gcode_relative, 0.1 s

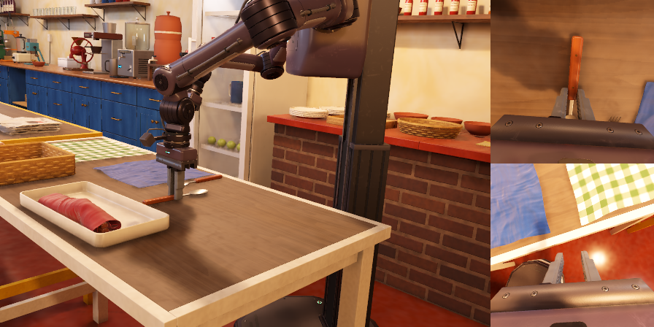R 469 -263 101, 34 24 -91, 45 -89 -7, 30. L 451 268 15, 0 0 -100, 60 -80 0, 15. Base. Camera 405 1418 362, -10 -97 -22, -99 9 5

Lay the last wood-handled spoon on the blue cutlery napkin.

T2 G91 G1 X0.1 Y-0.1 Z3.8 A0.0 B0.0 C-0.5 S9.6
